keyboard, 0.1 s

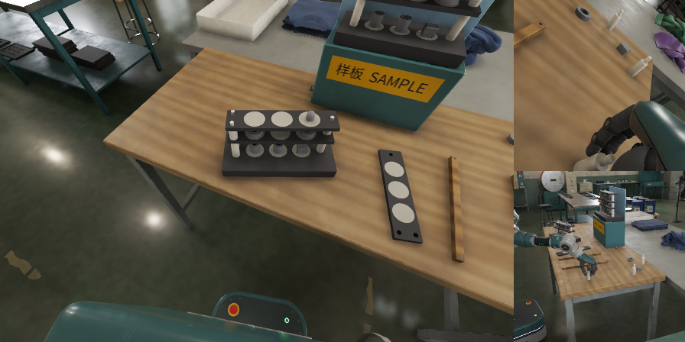R 777 465 74, -1 100 -2, 41 2 91, 13, tips 15 32 124, 24 60 125, 6 60 125, -10 40 63, -21 39 57. Base. Camera 504, 0 83 55, 100 1 0

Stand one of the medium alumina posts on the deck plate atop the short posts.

> a3 r10 w2 x13 little 0 -1 -2
